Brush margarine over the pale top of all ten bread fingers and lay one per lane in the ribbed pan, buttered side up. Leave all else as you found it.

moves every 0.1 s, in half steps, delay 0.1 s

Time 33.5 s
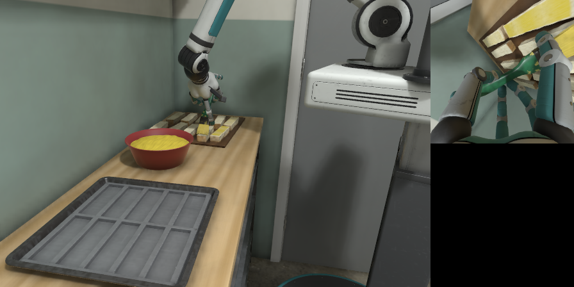C520 R495564533517564575402500522018t500483647i589471645m510513646r490514647l404469642e537437471

R519498565
R521498578
R522498583
R521498580
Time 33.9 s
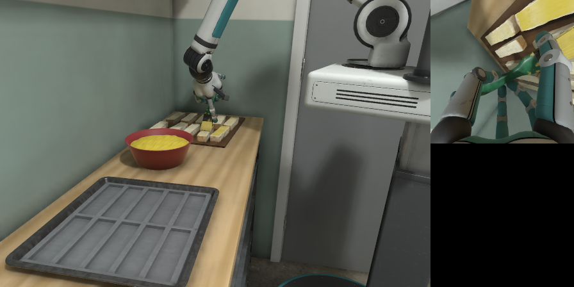C520 R498564548517565574402500522018t500483647i589471645m510513646r490514647l404469642e539438480

R517498567
R512496544
R504482508
R504470483502502501500
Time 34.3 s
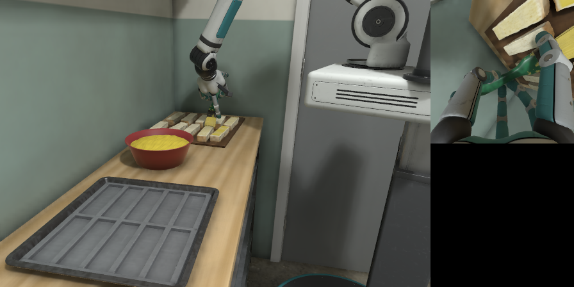C520 R501564560517565574402500522018t500483647i589471645m510513646r490514647l404469642e542439484

R535472493503506500500
R572484516504510498500
R591496532504512498500
R587506531504510498500
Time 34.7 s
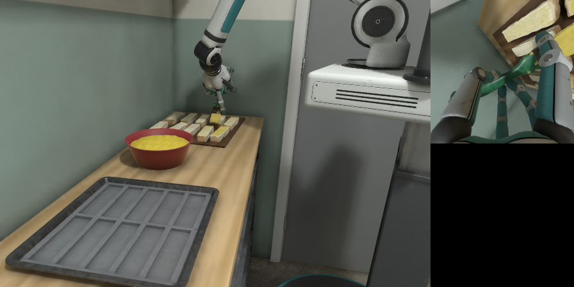C520 R511559561521563575404500526018t500483647i589471645m511513646r490514647l404469642e547434485

R556516526503506500500
R526524525
R516516537
R515502541
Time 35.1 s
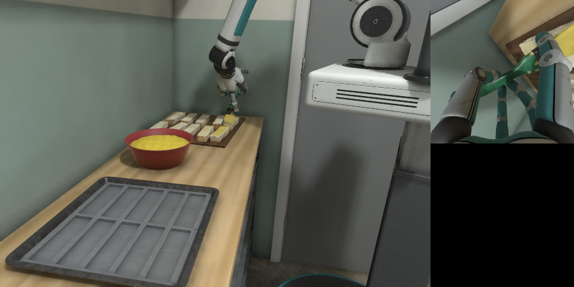C520 R521563567524562575405500530018t500483647i589471645m510513646r489514647l404469642e548436491

R501480496
R485468446
R489490457
R502522501
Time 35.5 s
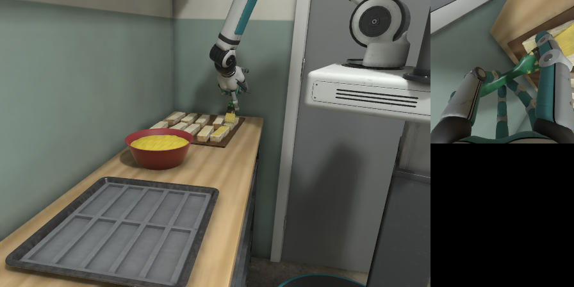C520 R520559564523562575405500530018t500483647i589471645m511513646r490514647l404469642e548434487

R513526537
R517510551
R526498563t500531478m504480492
R529498574
